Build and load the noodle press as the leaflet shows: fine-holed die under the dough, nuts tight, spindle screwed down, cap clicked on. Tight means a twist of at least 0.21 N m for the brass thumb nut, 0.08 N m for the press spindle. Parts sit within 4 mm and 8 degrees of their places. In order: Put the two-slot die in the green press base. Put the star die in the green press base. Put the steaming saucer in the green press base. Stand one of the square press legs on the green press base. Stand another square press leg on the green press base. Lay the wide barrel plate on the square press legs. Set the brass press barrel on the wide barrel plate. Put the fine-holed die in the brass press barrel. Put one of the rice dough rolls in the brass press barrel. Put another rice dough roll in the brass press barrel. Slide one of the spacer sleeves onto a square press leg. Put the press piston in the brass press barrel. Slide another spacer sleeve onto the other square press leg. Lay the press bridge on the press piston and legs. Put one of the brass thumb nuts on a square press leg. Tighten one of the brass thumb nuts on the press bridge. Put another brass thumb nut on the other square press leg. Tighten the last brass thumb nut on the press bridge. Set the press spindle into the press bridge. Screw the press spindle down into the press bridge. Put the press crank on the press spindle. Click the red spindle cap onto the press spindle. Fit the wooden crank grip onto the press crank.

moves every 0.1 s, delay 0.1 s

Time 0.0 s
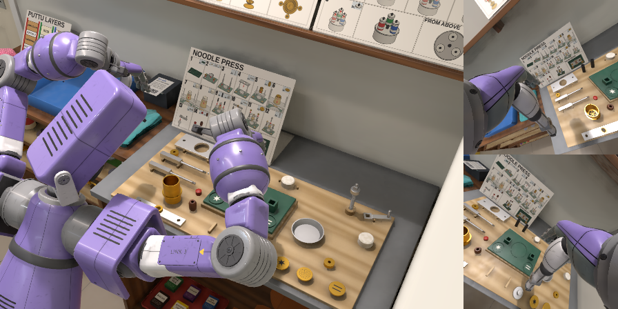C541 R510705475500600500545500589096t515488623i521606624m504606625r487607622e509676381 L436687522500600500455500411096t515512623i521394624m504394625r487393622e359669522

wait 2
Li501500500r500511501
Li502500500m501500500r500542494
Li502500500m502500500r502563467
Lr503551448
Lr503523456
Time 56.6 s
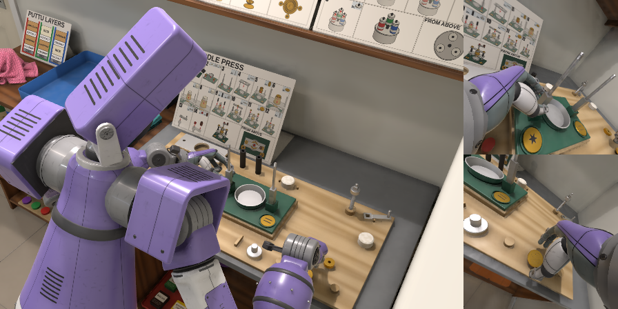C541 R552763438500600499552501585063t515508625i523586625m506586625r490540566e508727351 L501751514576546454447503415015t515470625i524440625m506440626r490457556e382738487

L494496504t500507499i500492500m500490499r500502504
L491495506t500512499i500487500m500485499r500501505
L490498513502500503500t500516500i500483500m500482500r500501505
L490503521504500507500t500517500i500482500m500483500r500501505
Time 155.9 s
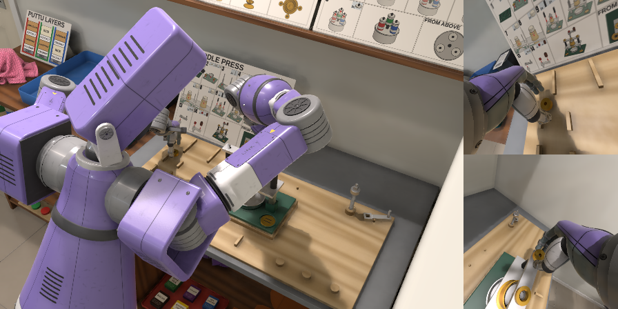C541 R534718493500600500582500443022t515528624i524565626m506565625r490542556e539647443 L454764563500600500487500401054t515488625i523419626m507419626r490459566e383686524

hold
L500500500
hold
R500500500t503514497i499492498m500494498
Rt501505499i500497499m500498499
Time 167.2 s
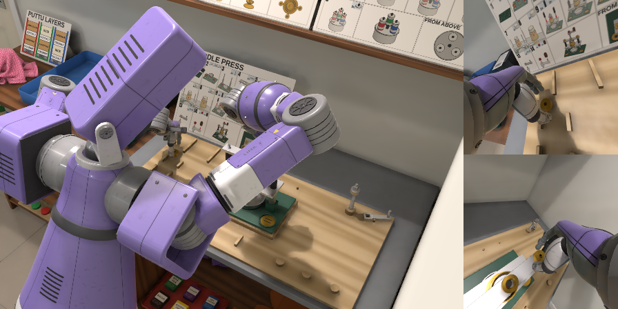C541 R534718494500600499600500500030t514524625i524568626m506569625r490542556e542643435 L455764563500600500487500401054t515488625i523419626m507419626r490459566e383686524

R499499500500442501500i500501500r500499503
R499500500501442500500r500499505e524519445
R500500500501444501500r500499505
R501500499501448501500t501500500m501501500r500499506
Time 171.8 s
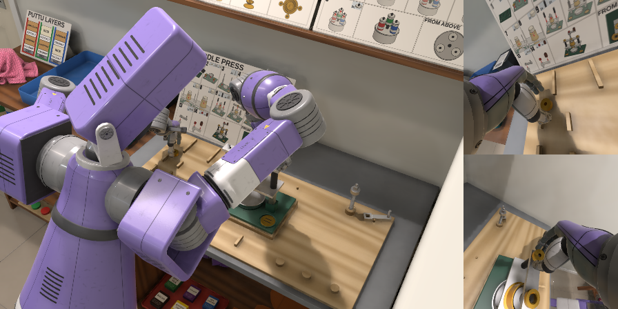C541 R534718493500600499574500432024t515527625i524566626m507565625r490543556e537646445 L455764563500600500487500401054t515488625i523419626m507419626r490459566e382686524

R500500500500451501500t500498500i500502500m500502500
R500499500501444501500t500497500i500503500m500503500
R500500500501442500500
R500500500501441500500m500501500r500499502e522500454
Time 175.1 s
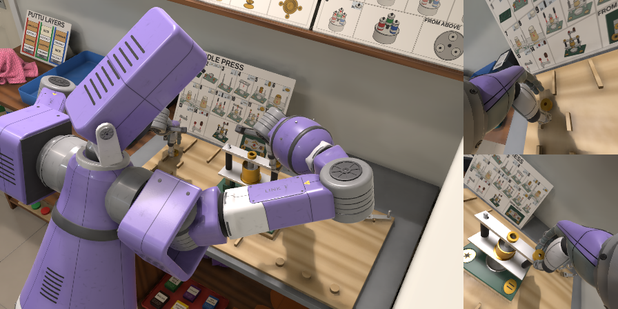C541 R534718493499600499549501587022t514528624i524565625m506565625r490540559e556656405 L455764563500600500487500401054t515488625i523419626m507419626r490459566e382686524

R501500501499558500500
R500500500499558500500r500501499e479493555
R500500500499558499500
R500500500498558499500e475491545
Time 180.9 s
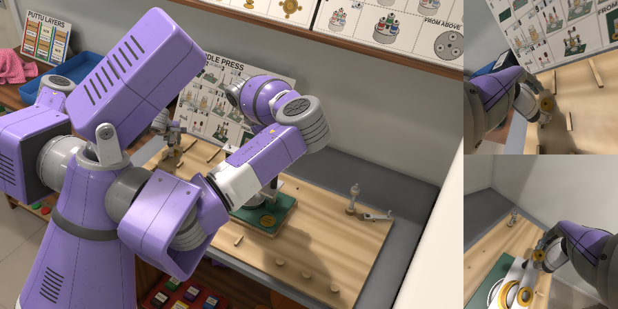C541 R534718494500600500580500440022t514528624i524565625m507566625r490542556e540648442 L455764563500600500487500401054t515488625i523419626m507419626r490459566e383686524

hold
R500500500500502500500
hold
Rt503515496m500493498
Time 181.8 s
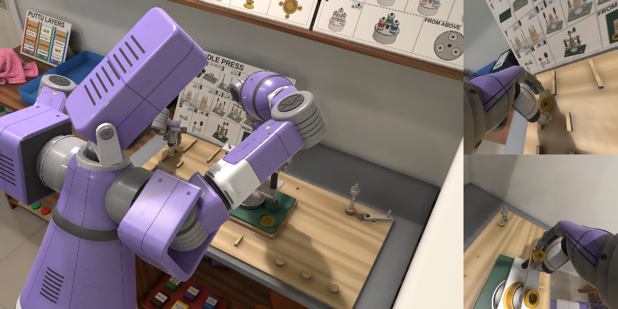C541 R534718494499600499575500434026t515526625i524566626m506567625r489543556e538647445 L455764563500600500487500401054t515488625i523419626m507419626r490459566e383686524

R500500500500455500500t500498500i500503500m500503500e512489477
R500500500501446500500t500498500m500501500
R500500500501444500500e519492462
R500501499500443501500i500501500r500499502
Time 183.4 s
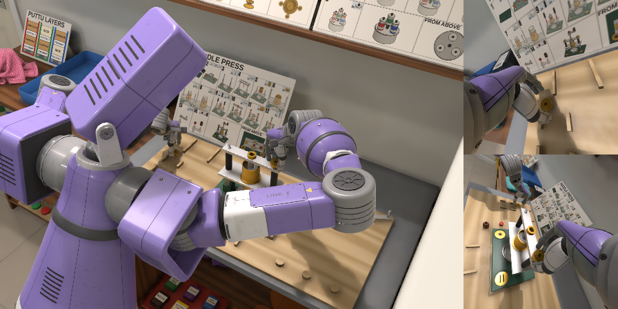C541 R534718493500600500459500591031t515523625i524570626m506569625r490540566e557659400 L455764563500600500487500401054t515488625i523419626m507419626r490459566e383686524

R500500500500495500500
hold
R500500500500500500500
hold
hold
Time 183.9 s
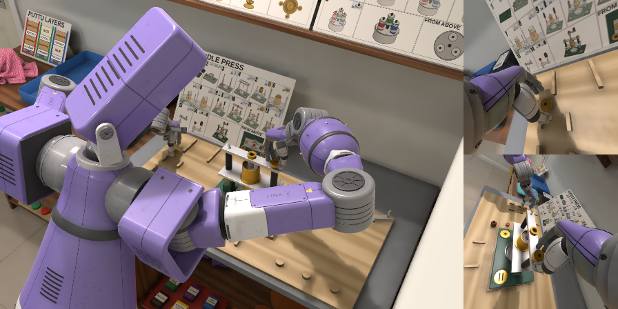C541 R534718493500600500451500587031t515523625i524570626m506569625r490540566e557660401 L455764563500600500487500401054t515488625i523419626m507419626r490459566e383686524

Rt500505500i500495500m500496500
Rt500506500i500494500m500495500
Rt500506500i500494500m500495500
R500500500500501500500t501500500m500495500
R500500500500509500500t501505499i499497499m500498499
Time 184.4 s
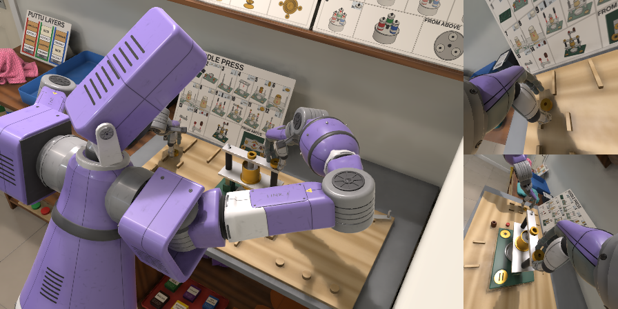C541 R534718493500600500451500587025t514526625i524566626m506566626r490540566e557660401 L455764563500600500487500401054t515488625i523419626m507419626r490459566e383686524

R500501500500518500500t501512497i499495498m500496498r500500498
R500501500500528500500t502519495i498493498m500494497r500500497
R500500500499535500500i499492498
R499500500499540500500t503518495m500493497r500500497e500499500 Le500500500
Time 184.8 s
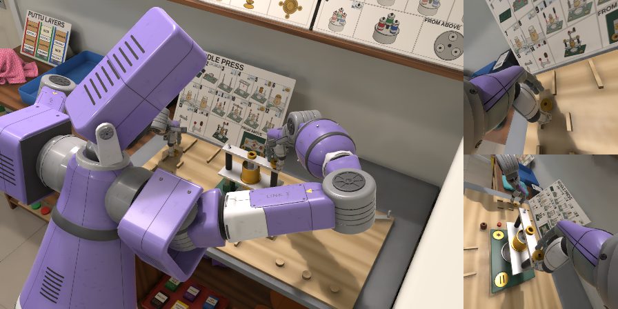C541 R534718493500600499473501596023t514527625i524565625m506565625r490540564e557659399 L455764563500600500487500401054t515488625i523419626m507419626r490459566e383686524

R499500500500545500500i499491497r500500497
R500500501501549499500t503517495m500492497
R500500501500553499500r500500497
R500500501500556500500
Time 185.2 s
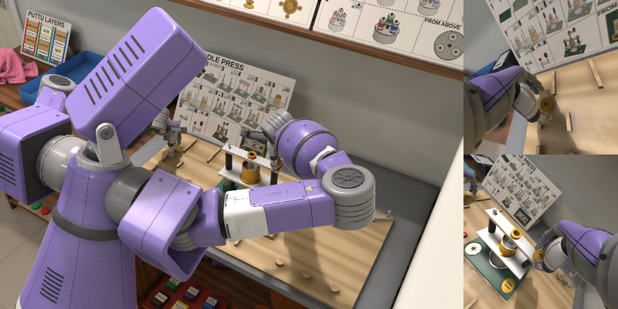C541 R534718493499600499534501594022t514528624i525565625m506565625r490540561e556658402 L455764563500600500487500401054t515488625i523419626m507419626r490459566e383686524

R500500501500558500500r500501497e488492552
R501500501499560499500
R500500501499559499500e480496555
R500500500499558499500i498492498r500501498e476491550
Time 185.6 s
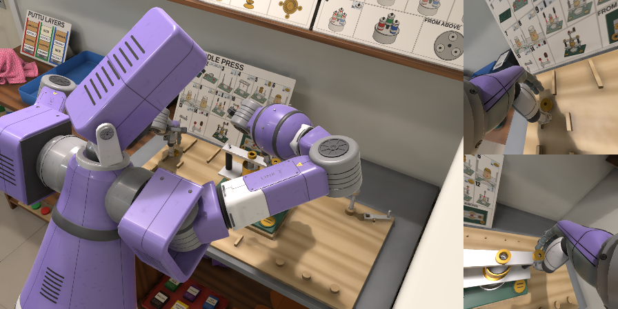C541 R534718494499600500592501539022t514528624i525564625m506565625r490541558e552655422 L455764563500600500487500401054t515488625i523419626m507419626r490459566e383686524

R500500500498558500500e471479545
R500500499498558500500e469477540
R500499500499550499500e474484530
R500500500499537500500e483494520
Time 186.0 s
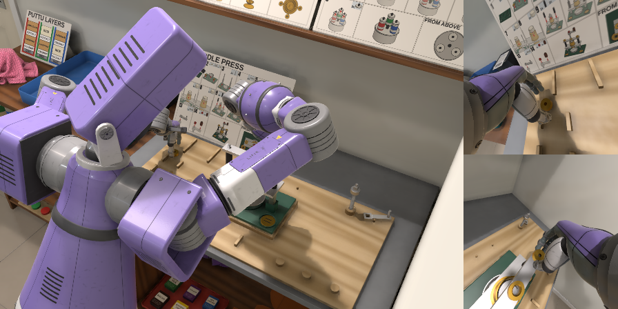C541 R534719494499600500591501459022t514528624i524565625m506565625r490542556e542649440 L455764563500600500487500401054t515488625i523419626m507419626r490459566e383686524

R500500500499522500500
R500500499500509500500
hold
hold
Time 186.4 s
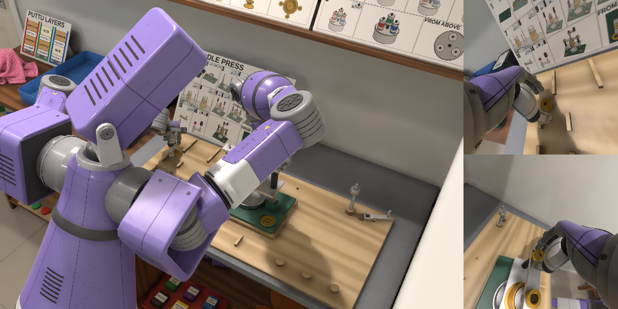C541 R534719494500600500571500429022t514528624i524565625m506565625r490542556e538647445 L455764563500600500487500401054t515488625i523419626m507419626r490459566e383686524

Rt503515496i499493498m500494498r500501500
R500500500499498500500t501506499i499497499m500497499
R500500500499491500500t500499500i500501500m500501500r500499500
R500500500500481501500i500501500r500499500
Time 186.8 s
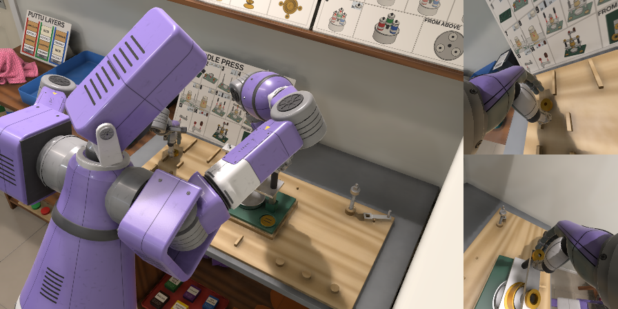C541 R534719493500600499572499431023t515527625i524565625m506565625r490543556e538647445 L455764563500600500487500401054t515488625i523419626m507419626r490459566e383686524

R500500500501465501500t499499500i500502500m500502500e508490484
R500500500500451500500t499498500i500503500m500502500
R500499500500444500500t500497500i500503500m500503500
R500501500500443500500e520495461
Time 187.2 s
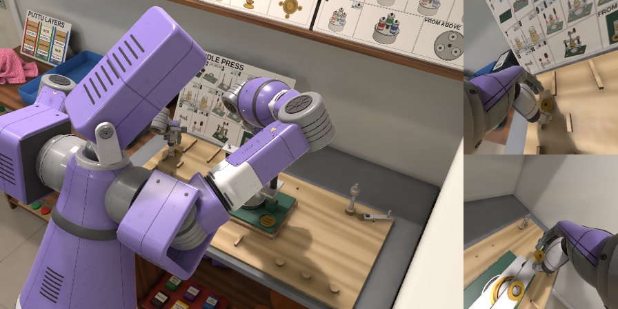C541 R534718494500600499598500480028t514524625i524568625m506567625r490542556e541644439 L455764563500600500487500401054t515488625i523419626m507419626r490459566e383685524

R500500500501443501500i500502500r500500502
R499500499500443501500t500501500i500501500r500499505e522504449
R499500499500442501500r500499505e524518444
R500500500501443501500r500499506
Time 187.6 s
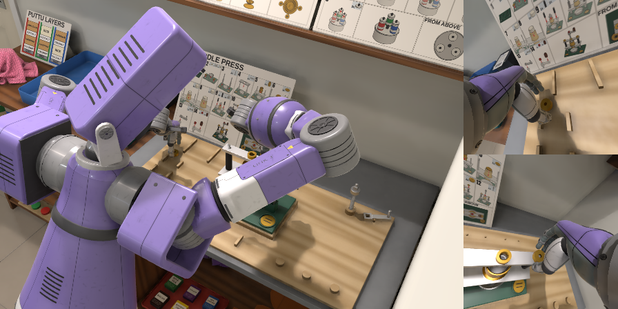C541 R534718494500600499581501558032t515523625i524570625m506570625r490541559e549644421 L455764563500600500487500401054t515488625i523419626m507419626r490459566e383686524

R501500500501447501500r500499505
R501499500501451501500
R500500500501455501500r500500502
R501500500501459501500
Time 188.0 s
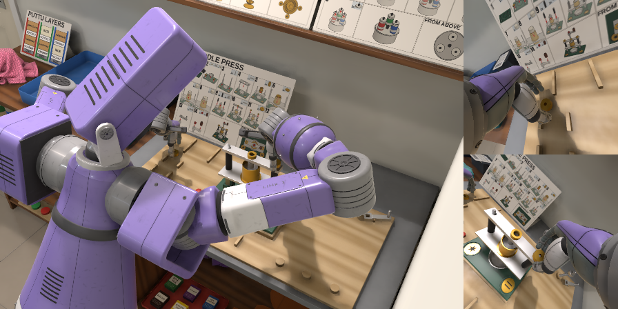C541 R534719493500600499520501598031t515524625i524570625m506570625r490540565e555651403 L455764563500600500487500401054t515488625i523419626m507419626r490459566e383686524

R502500501501461501500r500500501
R501500501500464501500e503520500
R501500500500467501500
R500500499500476501500
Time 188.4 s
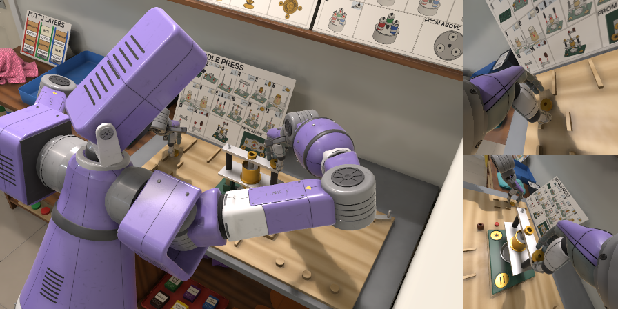C541 R534719493500600499466501594031t515524625i524570625m506570625r490540566e556657400 L455764563500600500487500401054t515488625i523419626m507419626r490459566e383686524

R500499500501489500500
hold
hold
R500500500500500500500
hold
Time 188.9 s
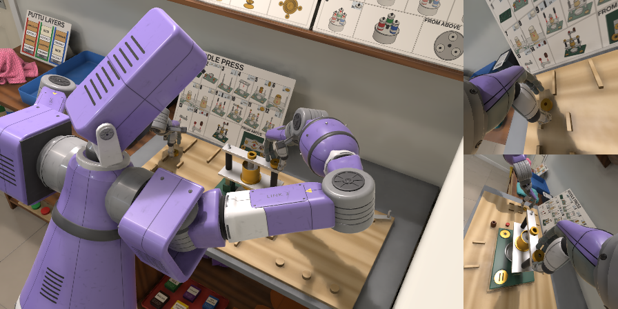C541 R534718493500600500451500587031t514524625i524570625m506570625r490540566e557660401 L455764563500600500487500401054t515488625i523419626m507419626r490459566e382686524

hold
Rt500506500i499494500m500495500
hold
Rt500506500i500494500m500495500
R500500501500501500500t501503499i500499499m500499499
R500500501500508500500t501509498i500497499m500496499r500500499
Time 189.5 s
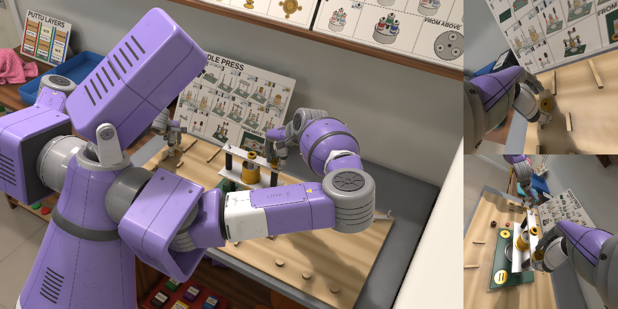C541 R534718493500600500452500587025t514526625i524565626m506566626r490540566e557660401 L455764563500600500487500401054t515488625i523419626m507419626r490459566e383686524

R500500500500518500500t501515496i499494498m500494497r500500497
R500500500499528500500t502518495i499492498m500492497
R500500500499535500500r500500497
R499500500500540500500i498492498r500500497e500499500 Le500500499
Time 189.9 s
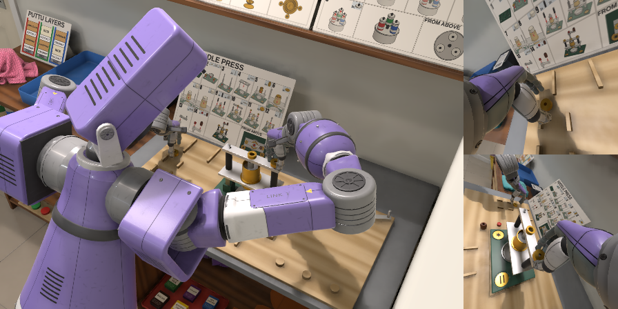C541 R534719493500600499473501596022t514528625i524565625m506565625r490540563e557658399 L455764563500600500487500401054t515488625i523419626m507419626r490459566e383686524

R499500500500545499500
R501500501500550499500m499492497r500500497
R501500502500553500500
R500500501500556500500t504517495r500501497
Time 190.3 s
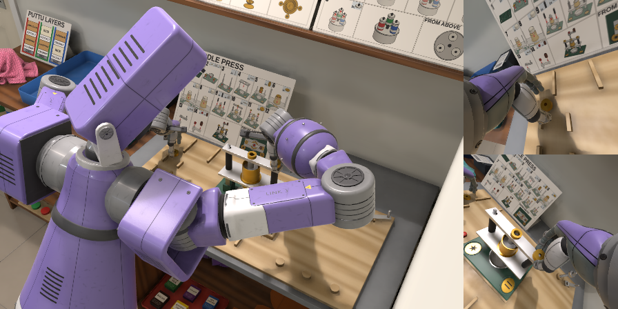C541 R534719493500600499535501594022t514528624i524565625m506565625r490540560e556657403 L455764563500600500487500401054t515488625i523419626m507419626r490459566e383686524

R500500501500557499500e488490551
R501500501500558499500
R501500500499558499500t503517495r500501499
R500500500498558499500e477492549
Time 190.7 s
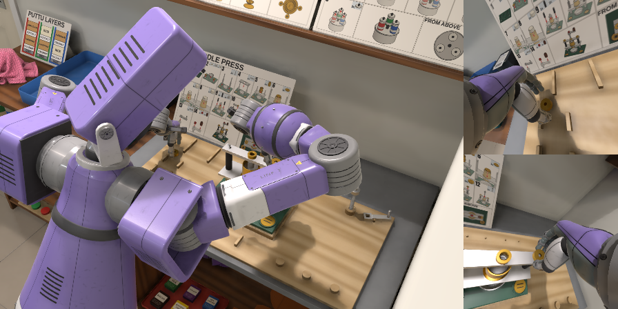C541 R534719494499600501592501539022t515528624i523565625m506565625r490541557e552654422 L455764563500600500487500401054t515488625i523419626m507419626r490459566e383686524

R500501499498559500500e471483547
R500500499499558500500r500501499e470479539
R500500499499548500500e475486530
R500500500499538500500e481492522
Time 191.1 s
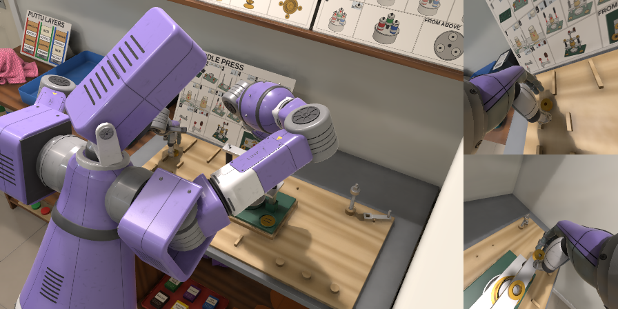C541 R534719494499600500591501459022t514528624i523565625m506565625r490542556e542649440 L455764563500600500487500401054t515488625i523419626m507419626r490459566e383686524

R500500499499522500500
hold
hold
hold
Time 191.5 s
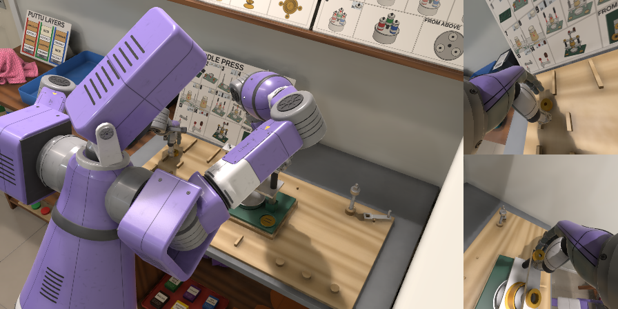C541 R534719494500600500571500429022t514528624i523565625m506565625r490543556e538647445 L455764563500600500487500401054t515488625i523419626m507419626r490459566e382686524

R500500500500501500500t502510498i499495499m500496499
R501500500500500500500t500502500i500499500m500499500
R501500500500492500500t500499500i500501500m500501500
R500500500500480500500t501499500i500502500m500502500e502491493
R500500500500464500500t501499500i500503500m500502500
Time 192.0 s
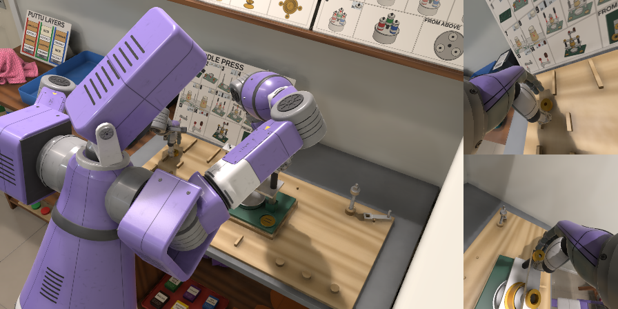C541 R534719494500600500574500432024t513526625i524565626m506566625r490543556e538647445 L455764563500600500487500401054t515488625i523419626m507419626r490459566e382686524

R500500500500450500500t500498500i500503500m500503500
R500500500500444501500t499498500i500503500e519493466
R500500500500442501500t499498499m500501500
R500500500500442500500r500499502e521498455
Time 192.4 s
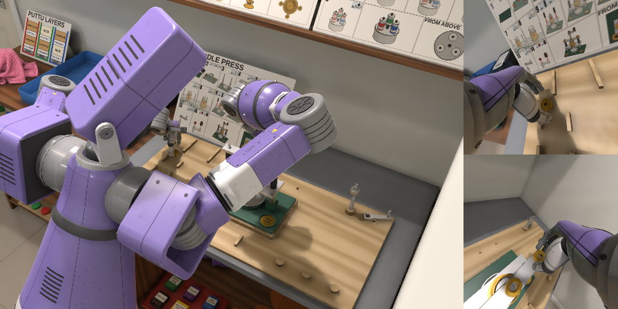C541 R534719494500600500599500489030t514524625i524569626m506569625r490543556e543643435 L455764563500600500487500401054t515488625i523419626m507419626r490459566e383686524

R499500499500442500500
R499499499501441501500t501501500r500499504e524520444
R500500499501444501500m500501500r500499505
R501500499501447501500r500499506
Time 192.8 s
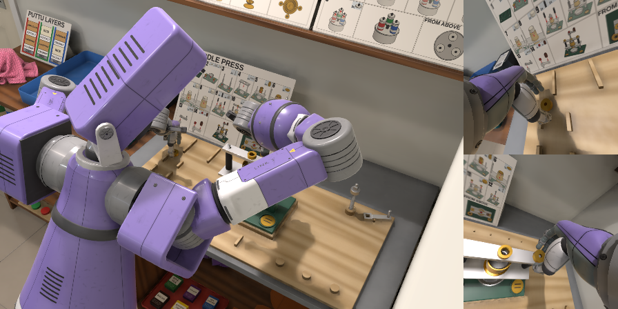C541 R534719494500600499574501567032t513523624i524570626m506569625r490542558e552646415 L455764563500600500487500401054t515488625i523419626m507419626r490459566e382686524

R500500500500450501500m501501500r500499505
R500500500501455501500t501500500e503507477
R501500501501459501500r500500502
R502499501501462501500e504516495
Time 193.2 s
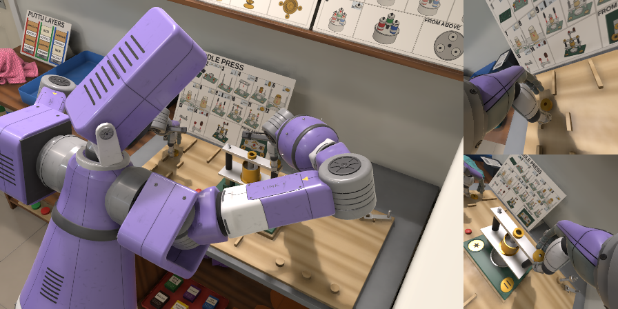C541 R533719493500600499511501599031t514524624i524570626m506570625r490540565e555652401 L455764563500600500487500401054t515488625i523419626m507419626r490459566e382686524

R501499501501464501500e505524500 Le501500500
R501501499500467501500
R501499500500476501500
R500501500500488500500
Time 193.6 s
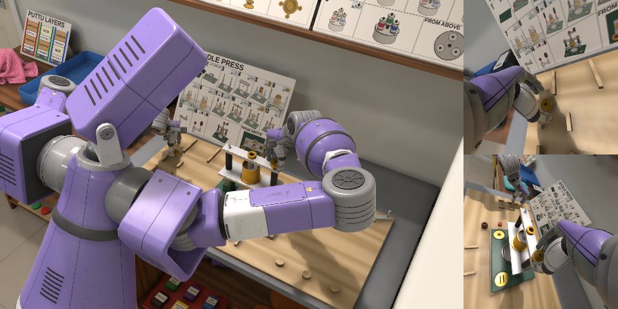C541 R534718493500600500461500592031t515524624i524570626m507570625r490540566e557659400 L455763563500600500487500401054t515488625i523419626m507419626r490459566e382686524

hold
R500500500
hold
Rt500505500i500494500m500495500
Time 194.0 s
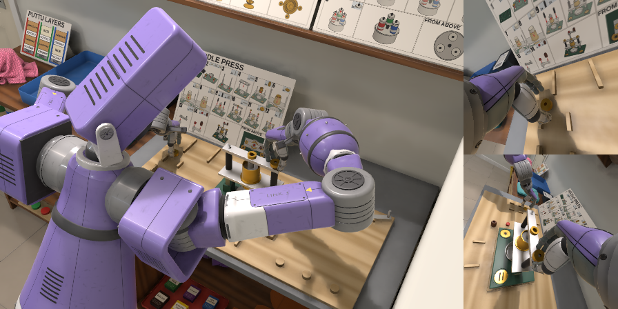C541 R534719493500600500451500587031t515524624i524570626m507570625r490540566e557660401 L455764563500600500487500401054t515488625i523419626m507419626r490459566e382686524

R500500500500499500500
Ri500494500m500495500
Rt500499500i500499500m500494500
R500500501500505500500t500505499i500496499m500498499
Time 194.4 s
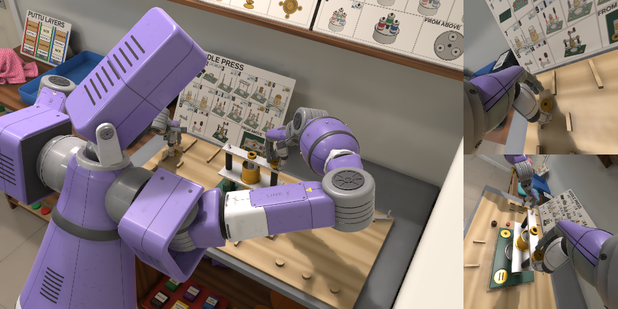C541 R534719493500600500451500587025t515525625i524565626m507566626r490540566e557660401 L455764563500600500487500401054t515488625i523419626m507419626r490459566e382686524

R500500500500514500500t501512497i499494498m499496498r500500498
R500500500500522500500t502518495i499492497m499494496r500500497
R500500500500529500500
R500500500500532500500t503516496i499491498m500493498r500500497
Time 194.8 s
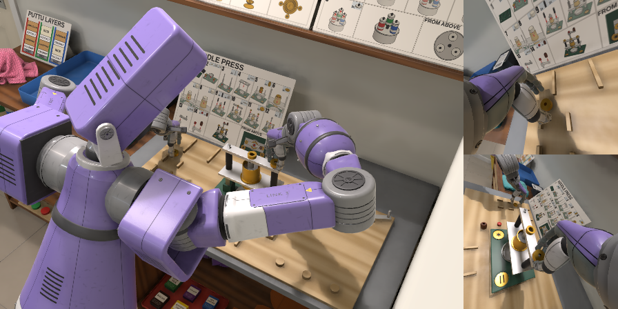C541 R534719494500600499472501596022t513527624i524564625m506565625r490541563e557659400 L455764563500600500487500401054t515488625i523419626m507419626r490459566e382686524

R500499501500534500500m500493498r500500497
R500499501500535500500t505515496
R500500501500535500500r500501497e498492512
R500500500500534500500
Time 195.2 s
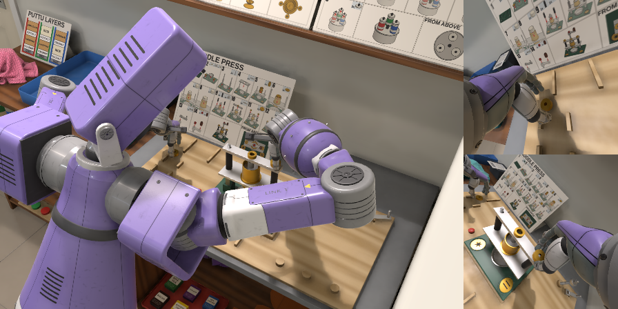C541 R534719494500600499520501598021t512527624i525563626m506565625r490541560e556656400 L455764563500600500487500401054t515488625i523419626m507419626r490459566e382686524

R500500500500535500500
R500500501500535500500t507516496i497492497r500501498
R501500501500535499500e493490531
R501500500500535499500
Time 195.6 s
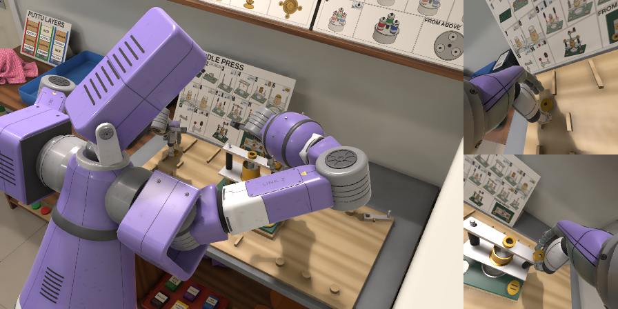C541 R534719494499600500563501577021t512527624i524563625m506565625r490542557e555653408 L455764563500600500487500401054t515488625i523419626m507419626r490459566e382686524

R501500500500535500500t509516496i498493498r500501499
R501500500499535500500e489494533
R501500500499535500500
R499500501500534500500
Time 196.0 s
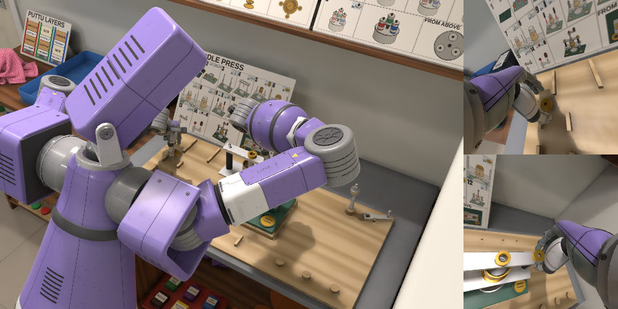C541 R534719494500600500592500538022t512527624i524564625m506564625r490543556e551650421 L455764563500600500487500401054t515488625i523419626m507419626r490459566e383686524

R500500500500535500500e487500529
R500500500499534500500
R501500499499535499500t503514496i499496498
R500501498499535500500t501515496i499496499e485498524
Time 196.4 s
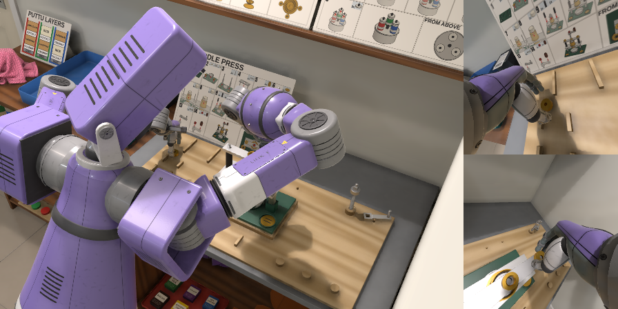C541 R534719494500600500599500489018t520529624i523560625m506565625r490543556e546650433 L455764563500600500487500401054t515488625i523419626m507419626r490459566e382686524

R500501497500534500500t498514496m500491496e484491520
R499501497500534500500m499489496e482488520
R499501497499535500500t496511497e484493518
R499500498499527501500e489496512
